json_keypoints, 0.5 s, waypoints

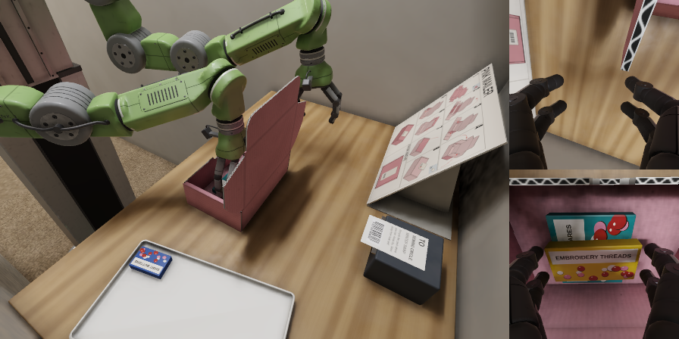R 506 131 838, 16 1 -99, -2 100 0, 122, tips 18 -69 147, 18 69 147, -18 69 147, -18 -69 147. L 600 377 933, 24 4 -97, -96 -15 -25, 73, tips 18 44 146, 18 -44 146, -18 -44 147, -18 44 146. Base. Camera 771 -270 1318, -36 64 -68, 86 51 3
{"right": {"points": [487.4, 130.7, 956.4, 507.1, 60.5, 837.7, 504.8, 202.2, 838.1], "thumb": [18.3, -69.0, 147.0], "index": [18.4, 68.7, 147.3], "middle": [-18.4, 68.9, 147.0], "ring": [-18.4, -69.3, 147.0]}, "left": {"points": [571.4, 371.8, 1049.0, 555.8, 370.2, 921.3, 644.8, 384.0, 944.1], "thumb": [18.4, 44.4, 146.5], "index": [18.4, -44.5, 146.3], "middle": [-18.4, -44.0, 146.6], "ring": [-18.4, 44.0, 146.3]}, "base": [0.0, 0.0, 0.000]}

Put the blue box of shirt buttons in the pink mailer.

{"right": {"points": [487.5, 130.3, 1014.7, 507.2, 60.0, 896.0, 504.9, 201.9, 896.3], "thumb": [18.3, -68.9, 147.1], "index": [18.4, 68.7, 146.3], "middle": [-18.4, 69.0, 147.1], "ring": [-18.4, -69.5, 147.0]}, "left": {"points": [571.3, 371.5, 1049.2, 555.8, 370.0, 921.4, 644.8, 383.8, 944.2], "thumb": [18.4, 44.2, 146.5], "middle": [-18.4, -44.3, 146.7], "ring": [-18.4, 44.1, 146.0]}, "base": [0.1, 0.0, 0.000]}
